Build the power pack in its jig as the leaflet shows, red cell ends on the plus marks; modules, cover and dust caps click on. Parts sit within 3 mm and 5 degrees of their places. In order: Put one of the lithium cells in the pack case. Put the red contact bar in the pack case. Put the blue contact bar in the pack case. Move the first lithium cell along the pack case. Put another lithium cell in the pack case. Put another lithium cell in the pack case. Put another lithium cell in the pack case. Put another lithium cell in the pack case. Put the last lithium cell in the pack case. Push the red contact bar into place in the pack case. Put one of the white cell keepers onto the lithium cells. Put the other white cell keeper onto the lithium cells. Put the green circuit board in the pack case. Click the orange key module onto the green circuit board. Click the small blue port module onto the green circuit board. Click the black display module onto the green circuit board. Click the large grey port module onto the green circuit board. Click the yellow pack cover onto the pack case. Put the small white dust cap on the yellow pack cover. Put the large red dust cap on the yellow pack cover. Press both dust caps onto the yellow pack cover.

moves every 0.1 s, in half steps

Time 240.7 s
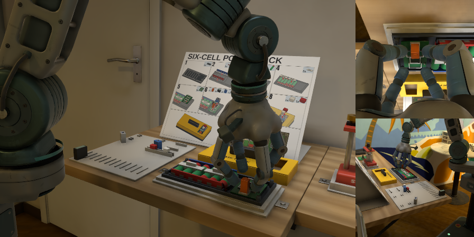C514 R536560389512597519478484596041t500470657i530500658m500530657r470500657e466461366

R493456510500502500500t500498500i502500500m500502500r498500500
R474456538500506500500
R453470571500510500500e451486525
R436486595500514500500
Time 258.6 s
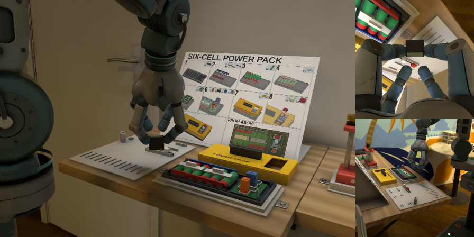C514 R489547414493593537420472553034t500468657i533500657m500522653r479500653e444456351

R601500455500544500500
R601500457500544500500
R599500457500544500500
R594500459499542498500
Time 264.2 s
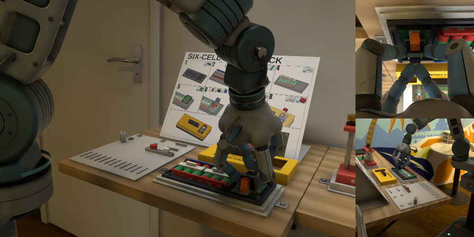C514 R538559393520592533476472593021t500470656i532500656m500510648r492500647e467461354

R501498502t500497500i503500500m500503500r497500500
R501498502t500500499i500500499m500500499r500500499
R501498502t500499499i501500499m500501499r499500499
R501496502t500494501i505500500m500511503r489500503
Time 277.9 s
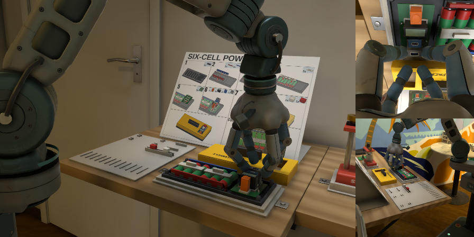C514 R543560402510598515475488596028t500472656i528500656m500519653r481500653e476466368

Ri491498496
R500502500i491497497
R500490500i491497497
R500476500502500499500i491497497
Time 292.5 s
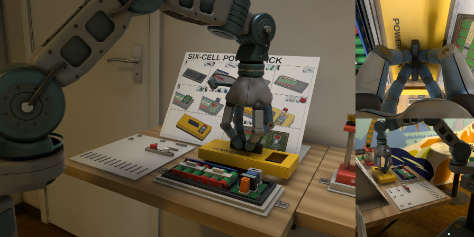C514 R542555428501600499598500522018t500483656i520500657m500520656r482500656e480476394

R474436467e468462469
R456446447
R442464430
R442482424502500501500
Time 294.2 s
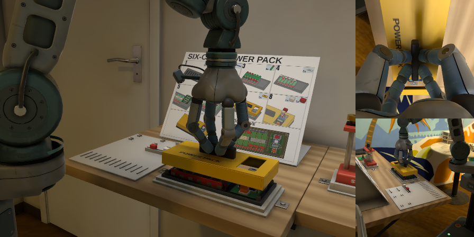C514 R521550401500600500597499523018t500483656i520500657m500520656r482500656e459459375

R498532499501500498500
R500516500
hold
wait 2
R500510500
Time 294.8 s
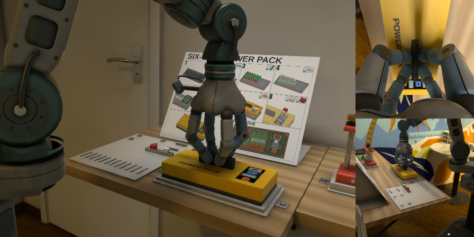C514 R521555401501600501597499523018t500483656i520500657m500520656r482500656e460460375

R498518499i466499477m501467479r531499480
R498524499i466499477m501468479r530499480
R500526500m500467478r531500479
R500526500
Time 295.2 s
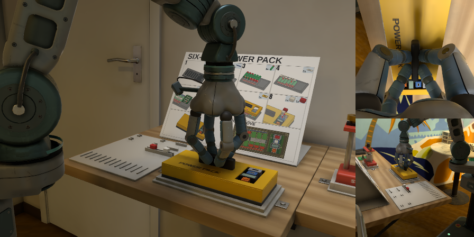C514 R521556401502600501597498523017t500483656i519500656m500519656r482500656e460460375

R500524500
R500514500
R500502500
R500496500
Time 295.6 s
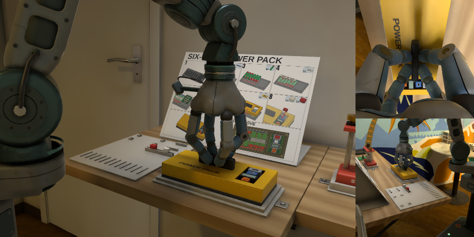C514 R521556401501600501597499523017t500483656i520500656m500519656r482500656e460460375

R500492500
R500490500
hold
hold
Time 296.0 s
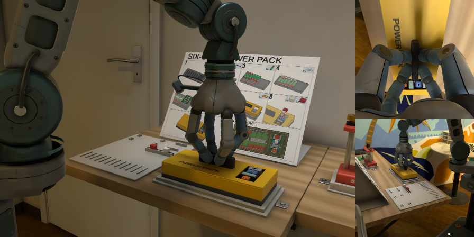C514 R521555401501600500597499523017t500483656i520500657m500519656r482500656e460460375

hold
R500500500
R498504499
R498504499
Rt500517491i474500484m500474485r525500485
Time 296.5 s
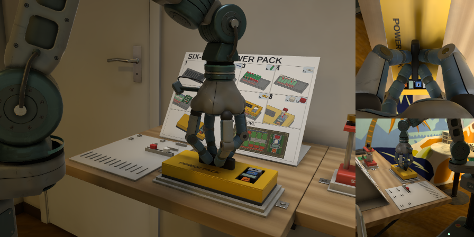C514 R521556401501600501597499523017t500483656i520500657m500519656r482500656e460460375

Rt500506497i491500496m500491496r509500496
Rt500499500i501500500m500501500r499500500
Rt500497500i503500500m500503500r497500500
Rt500495500i504500500m500504500r495500500
R500502500t500491500i507500500m500508500r492500500
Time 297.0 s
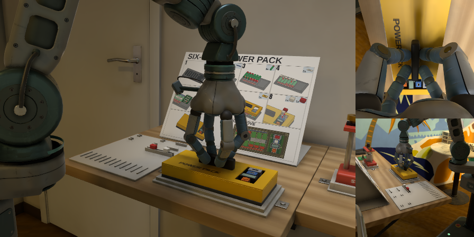C514 R521556401501600501597499523027t500478656i524500657m500524657r478500656e460460375

Rt500491501i507500500m500508500r491500501
Rt500495501i504500501m500504501r495500501
Rt500499501
Rm500499500
Ri499500500m500499500
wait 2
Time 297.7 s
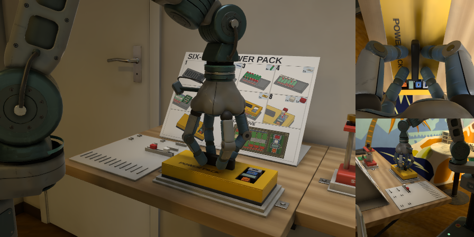C514 R521556401501600501597499523038t500471658i529500658m500529657r471500657e460460375

R497476503500498500500
R492456512500488500500t500504500i496500500m500496500r504500500
R478460537499462498500t500508497i489500495m500490496r510500496
R464478564497436495500t500503500i497500500m500497500r504500500
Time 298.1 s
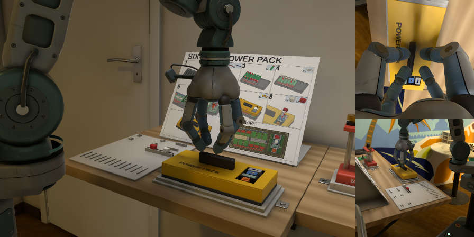C514 R518549406503600500591498541027t500477656i522500656m500523656r477500656e457459375

R454492582497420495500t500507497i489500496m500490496r510500496
R450498587498414493500t500498501i503500502m500503502r497500502
R450500587500412494500t500498501m500503502r497500502
R448500589502412494500i505500502
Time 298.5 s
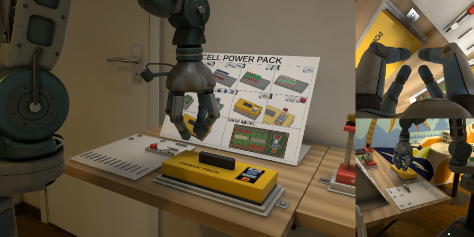C514 R508548425507600502549495587028t500476657i523500657m500523657r477500657e451458380

R449500587502414494500
R452502584504416495500t500497500i503500500m500503500r497500500
R459514573504426495500m500502500
R468528557503442497500
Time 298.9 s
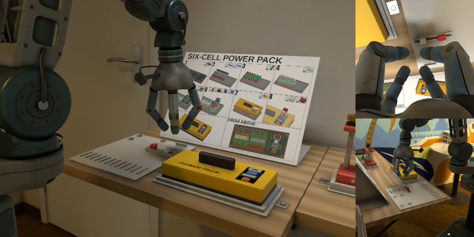C514 R498550441508599508494492600033t500473657i526500657m500526657r474500657e449458385

R479540535502464499500
R491542516502484499500
R499526504
hold
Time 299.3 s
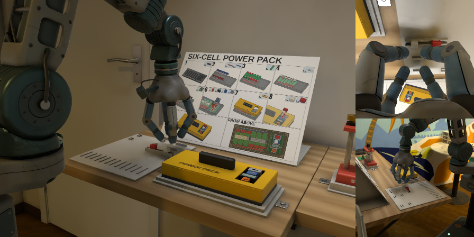C514 R496557445507599510482492598034t500473657i526500657m500526657r474500657e451460388

hold
hold
R500516500
R500532500e515508507
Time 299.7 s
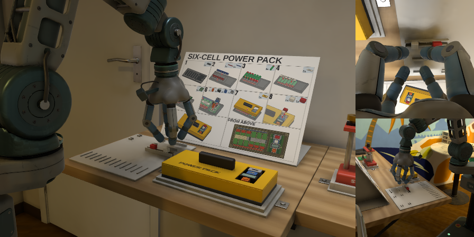C514 R496559445507599510482491598034t500473657i526500657m500526657r473500657e451460389

R500536500
R501528498500502500500t500503500i497500500m500497500r503500500
R498514499t500503499i496500498m500495498r504500498
R497506497t500504500i496500500m500496500r504500500
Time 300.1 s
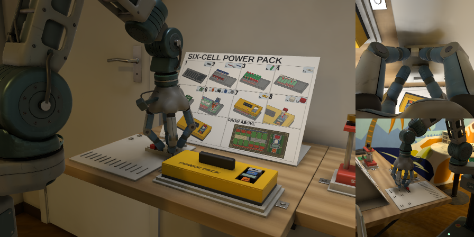C514 R496564445507599510483491598028t500476657i524500656m500523657r476500656e454461390

R497502497t500504501i497500501m500497501r504500501
R497502497m500498501
Rt500500499i499500499m500498499r501500499
Rt500502498i495500497m500494497r504500497
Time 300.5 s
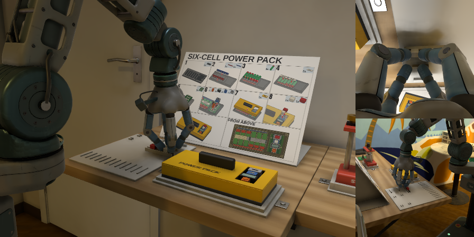C514 R496564444507599510483491598022t500478657i521500657m500520657r479500657e453461390

Rt500504497i492500495m500492495r507500495
Ri493500497
Rt500505498i492500497m500495498r505500498
Rt500504499i495500498m500499500r501500500
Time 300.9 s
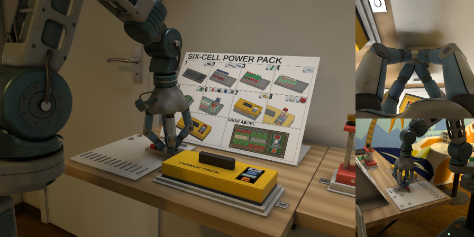C514 R496564444507599510483491598014t500479656i520500656m500513653r486500653e453461390

Rt500501500i498500499m500503502r497500502
Ri499500500m500505503r495500503
Rm500504502
Ri496500498m500501500r499500500
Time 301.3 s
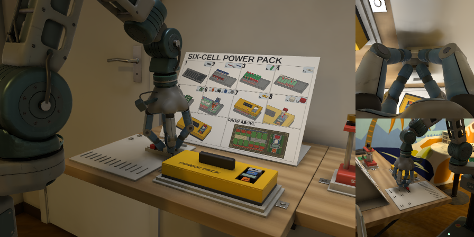C514 R496564444507599510483491598018t500479656i521500656m500516655r482500655e453461390

R500496500t500503499i495500498m500498499r502500499
R500492500t500502499i496500498m500499499r501500499
R500486500t500501500i498500500m500501501r499500501
R500484500
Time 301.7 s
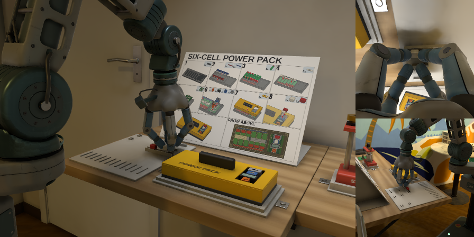C514 R495562444507599510483491598018t500479657i521500657m500516655r482500655e453460389

hold
R500496500t500502499i497500499
hold
hold
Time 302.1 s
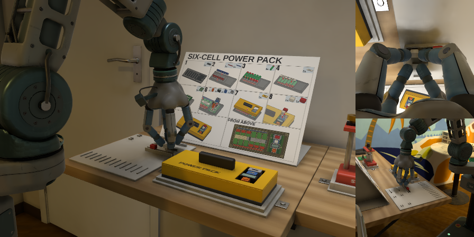C514 R496561444507599510483491598019t500479657i521500657m500517656r482500656e452460388

R500482500
R502464499
R509446490
R520442477500498500500
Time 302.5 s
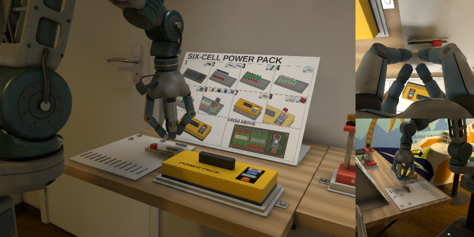C514 R496554443508599510483491598019t500479656i521500657m500517656r482500656e451459386

R544454453i496500498m500499499r501500499
R565474432500498500500t500503499i494500498m500497499r502500499
R574490420502496501500t500502499i496500498m500499499
R578498415t500503499i495500498m500498499
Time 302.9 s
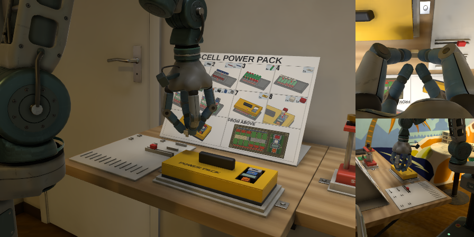C514 R510548428507599511480490598017t500479656i521500657m500515655r483500655e453459378

R578500415501498498500t500504499i494500497m500498499r502500499
R577500417501498498500i493500497m500497499r503500499
R575500418502496499500t500505498i492500496r504500498
R572500421i491500496m500497498r504500498
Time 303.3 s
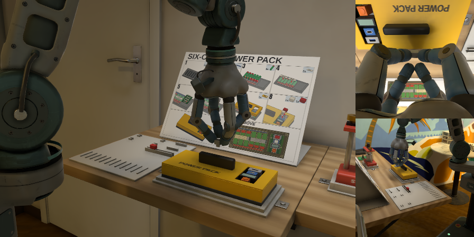C514 R527548411507599513478489597014t500480657i520500656m500513654r486500654e461460371

R566502428501498498500t500505498
R557504438501498498500m500498499
R544512451r501500500
R534520462t500504498i494499497m500501500r499500500
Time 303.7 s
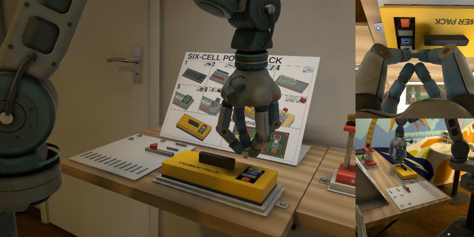C514 R538550399508599513477489597013t500480657i520500656m500511653r487500653e468462366

R522526477501500498500t500502499i497499499m500504502r496500502
R512526489i498499499m500505502r495500502
R503516497t500501500i497499499
Ri497499499m500502501
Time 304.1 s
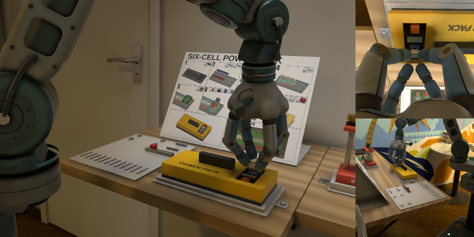C514 R540554396508599513477489597018t500479657i521500657m500516655r483500655e472464365

Ri497499499
hold
R500500500498500501500
R502504501489500507500
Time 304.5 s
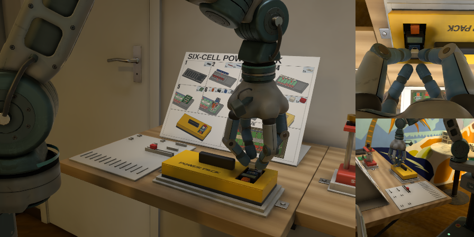C514 R540554396508599512477490597019t500479657i521500657m500516655r482500655e472464365

R503508505480500511500
R503510505484500510500t500503499i496499499m500499500
R499508504i495499498m500498500r502500500
R502504501498500499500i496499498m500499500r501500500
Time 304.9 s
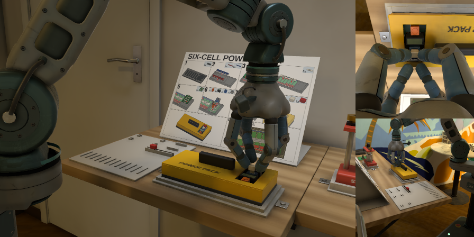C514 R540556396502600504477497597017t500479657i521500657m500516655r483500655e475466370

R503502505t500502499i497499498r500500501
R501500502508498494500i497499499m500501500
R497500495516500490500i497499499r499500500
R495500490516502490500i496499499
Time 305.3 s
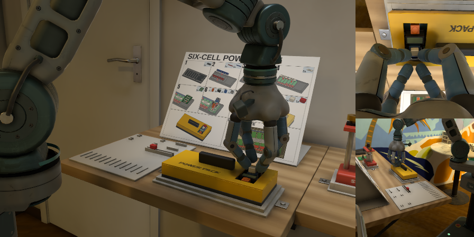C514 R540556396507599510477492597017t500479657i520500657m500516655r483500656e474465368

R495504496510500495500t500503499i496499498m500499499r501500499
R498504499507500498500t500502499i498499499m500501500r499500500
Ri497499499m500499500r501500500
R498502499t500503499i496499499m500498500r502500500
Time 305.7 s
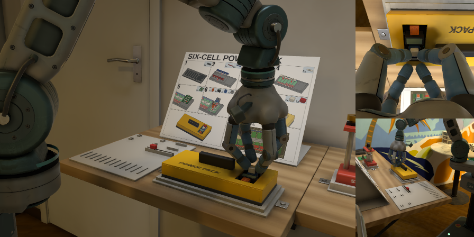C514 R540556396509599514477488597017t500480657i520500656m500516655r483500655e472464365

Rt500504499i495499498m500497499r503500499
Rt500503499i496499498
Rt500501500i499500500m500501500r499500500
R500502500t500499500i501500500m500502501r498500501
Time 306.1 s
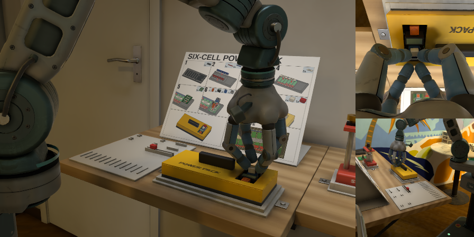C514 R540556396509599514477488597015t500479657i520500656m500514654r484500655e472464365

Rt500497500i503500500m500505501r495500501
R501502502t500500499i501500500m500502501r498500501
Rt500498500i502500500m500503500r497500500
R501500502t500494500i506500500m500508500r493500500
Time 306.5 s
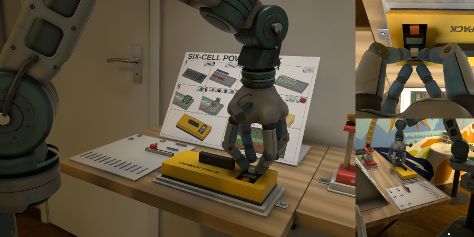C514 R540556397509599514477488597022t500477657i523500656m500518655r481500656e472464365

R501500502t500492501i508500501m500510501r492500501
Rt500495501i506500501m500509502r493500502
Ri506500502r495500502
Ri506500502m500503501r497500501
hold
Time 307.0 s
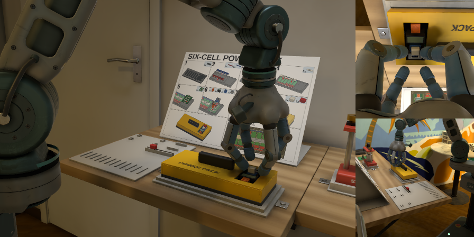C514 R541556397509599514477488597038t500470658i527500657m500528657r472500658e472464365

Ri506500502r499500500
Ri506500502r499500500
Ri507500502m500501500
R498498501
R496480501i507500502
R492460506
R475454526498500499500i503500501
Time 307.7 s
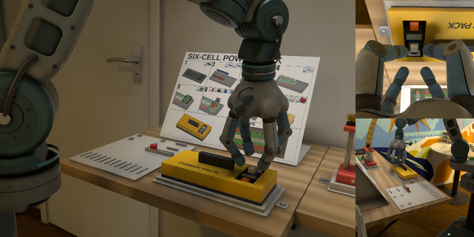C514 R540552397509599514477488597039t500470658i533500659m500529657r471500658e471463365

R454462549i497500499
R433478570i496500499e457484516
R422492579499502502500
R419500582
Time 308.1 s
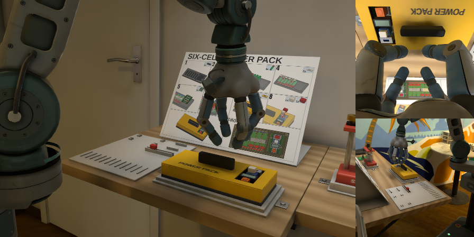C514 R529547408509599513477489597039t500470658i531500658m500529657r471500658e462460369

R419500586498500501500
R418500586498500501500
R418500584
R418500584499500504500
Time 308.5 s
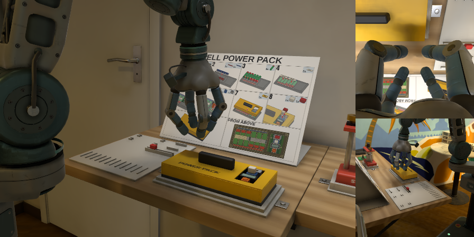C514 R510547428508599512478490597039t500471658i530500658m500529657r471500658e453458376

R418500584499502504500
R421502583
R426506578
R442522560498500501500
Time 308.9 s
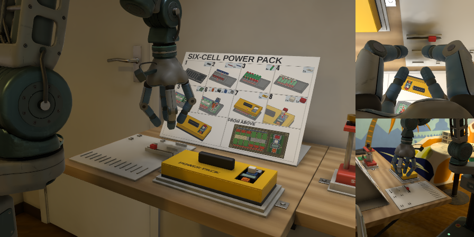C514 R495547443507599511479490597039t500471658i530500658m500529657r471500658e448458384

R460540542
R478548523
R491542508
R498524501
